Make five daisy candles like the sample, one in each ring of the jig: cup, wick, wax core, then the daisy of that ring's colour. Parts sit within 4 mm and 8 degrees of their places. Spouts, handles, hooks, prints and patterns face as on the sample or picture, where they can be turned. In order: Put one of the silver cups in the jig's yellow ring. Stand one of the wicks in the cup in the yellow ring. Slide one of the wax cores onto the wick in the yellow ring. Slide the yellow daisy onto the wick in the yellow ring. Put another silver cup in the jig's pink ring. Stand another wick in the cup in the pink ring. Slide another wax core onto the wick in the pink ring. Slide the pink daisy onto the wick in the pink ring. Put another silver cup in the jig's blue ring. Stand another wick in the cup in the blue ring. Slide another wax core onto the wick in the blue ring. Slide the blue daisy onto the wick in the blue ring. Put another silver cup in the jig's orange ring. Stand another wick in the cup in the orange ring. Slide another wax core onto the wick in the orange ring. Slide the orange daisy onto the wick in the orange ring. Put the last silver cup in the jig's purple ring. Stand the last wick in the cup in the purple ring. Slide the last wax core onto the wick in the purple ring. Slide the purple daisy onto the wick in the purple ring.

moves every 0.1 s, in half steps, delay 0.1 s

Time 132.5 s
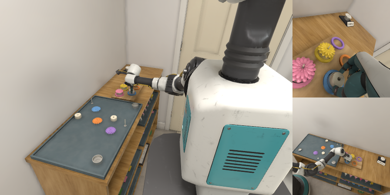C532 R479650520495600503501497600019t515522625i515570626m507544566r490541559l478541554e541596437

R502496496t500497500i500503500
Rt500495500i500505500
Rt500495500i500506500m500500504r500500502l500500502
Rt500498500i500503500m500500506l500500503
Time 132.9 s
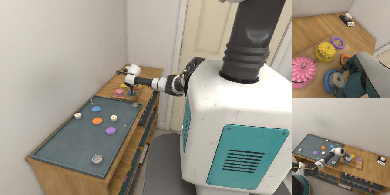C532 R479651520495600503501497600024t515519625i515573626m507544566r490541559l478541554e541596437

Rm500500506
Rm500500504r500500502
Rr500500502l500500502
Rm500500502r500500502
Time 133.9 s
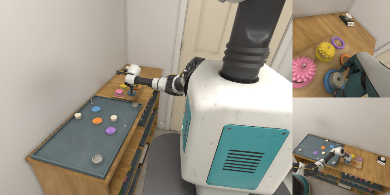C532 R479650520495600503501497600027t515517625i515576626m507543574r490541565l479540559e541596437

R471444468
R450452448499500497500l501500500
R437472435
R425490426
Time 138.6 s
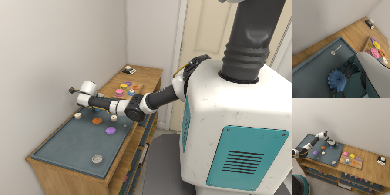C532 R427657468500600501501499600035t515512624i515580626m507544568r490540560l479540555e497608402

R529448523500494500500
R551442546500490500500
R567444563500486500500
R575448569500484500500
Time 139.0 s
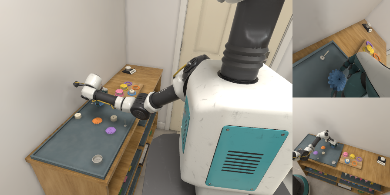C532 R433648475500600501496499600034t515512625i515580626m507544567r490541560l478541554e503609407

R578462573500484500500
R581474574500484500500
R582482577500484500500
R582486577500484500500
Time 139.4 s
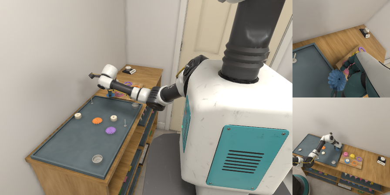C532 R449642491500600501484499599034t515512625i515580626m507544567r490541560l478541554e520607422

R582486577500484500500
R583488575500484500500
R583488575502484501500
R577488570502486501500
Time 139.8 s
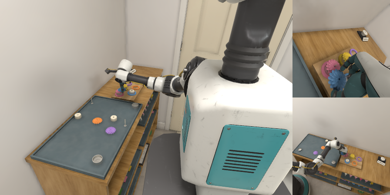C532 R465640507500600501473499596034t515512625i515580626m507544567r490541560l478541554e539597436

R554488549500490500500
R528492525
R511496505
R506496501
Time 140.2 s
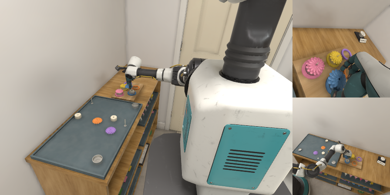C532 R474639516500600501467499594034t515512625i515580626m507544567r490541560l478541554e548586443

R513496506502498501500
R518498513500496500500
R522504518500496500500
R522508518500496500500
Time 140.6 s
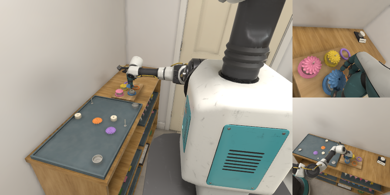C532 R477639519500600501466499594034t515512625i515580626m507544567r490541560l478541554e550584444

R516506508
hold
hold
hold
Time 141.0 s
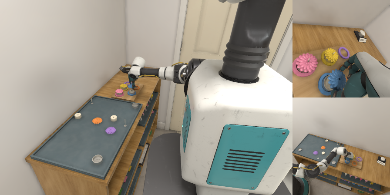C532 R479641521500600501464499593034t515512625i515580626m507544567r490541560l478541554e550583444

hold
R502498496
R500502496
R500508496
R502514496
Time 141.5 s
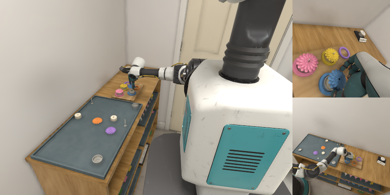C532 R479642521500600501464499593034t515512625i515580626m507544567r490541560l478541554e550584444

R503522495
R500524496
R500520496
R502516496t500505500i501495500
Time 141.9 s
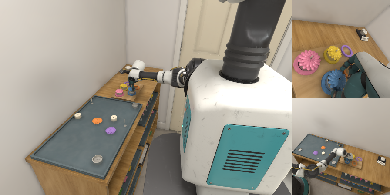C532 R479647520500600501464499593034t515512625i515580626m507544567r490541560l478541554e548588442

Rt500502500i500498500
R502500496t500499500i500501500
Rt500497500i500503500
Rt500495500i500505500
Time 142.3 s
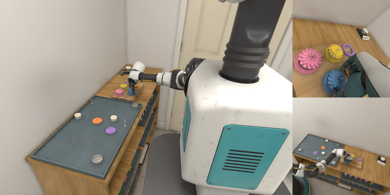C532 R479649520500600501464499593036t515511625i515581626m507544567r490541560l478541554e547590441

Rt500492500i500509500m500500503r500500502l500500502
Rt500495500i500506500m500500505r500498503l500500503
Rm500500506r500498503
Rr500499503
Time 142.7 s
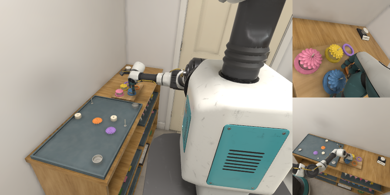C532 R479649520500600501464499593047t515504625i515589626m507543570r490540562l478540556e547590441

Rm499500503l500500502
hold
Rm500500501r500501502
Rl501499501
hold
R500488496
R500474496500498500500
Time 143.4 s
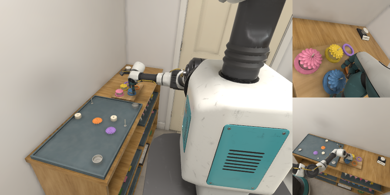C532 R479649520500600501464499593047t515504625i515589626m506543574r490540566l479540559e547590441

R500470496t500510500i500491500
R501480494
R501490494t500499500i500502500
Rt501508499i501493499m500500499r500500499l500500499
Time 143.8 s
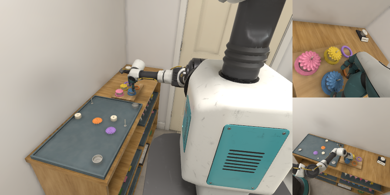C532 R478645520500600501464499593037t515511625i515582626m506543574r490540566l479540559e549587442

R498490495500498500500t500502500i500497500m499500500r500500501l500499500
R494486490500496500500t500503500i500498500
R489482481500492500500t500505499i500494499r500500501
R481482470500488500500t501500500i500499500
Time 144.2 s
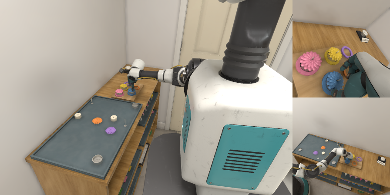C532 R478644519500600501462499593032t515514625i515580626m506543574r490540566l479539559e549586443

R481484470500488500500t500499500m501500500
R488490480
R492494485500494500500t500499500i500501500
R488494480500492500500
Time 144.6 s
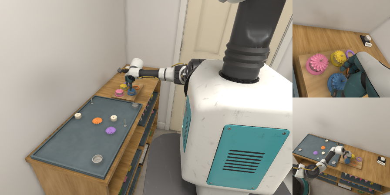C532 R475642515500600501456499590031t515515624i515579626m506543574r490540566l479539559e551584444

R473490460502482501500
R455486433502472501500
R445488414500462500500
R443492409497460501500
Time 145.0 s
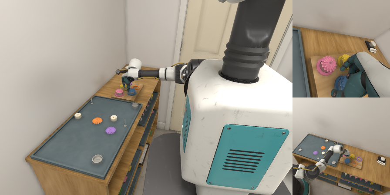C532 R470641510500600501448499586032t515514624i515579626m507543574r490540566l479539559e553583444

R447496406499458502500
R450496408500458500500
R455498408500458500500
R457498407499460502500
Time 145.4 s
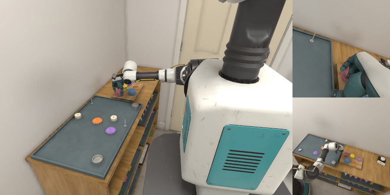C532 R458640489499600501424499565032t515514624i515579626m507543574r490540566l479539559e553585443

R463498405499460502500
R464498403500458500500
R467498405500460500500
R472498405498460499500
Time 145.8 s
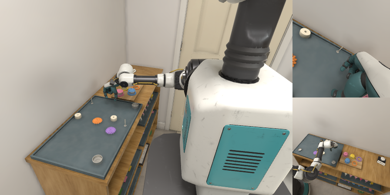C532 R450640470499600501409498541032t515514624i515579626m507543574r490540566l479539559e552591440

R477498403498460499500
R480498402499458502500
R484498402499458502500
R489498402500460500500
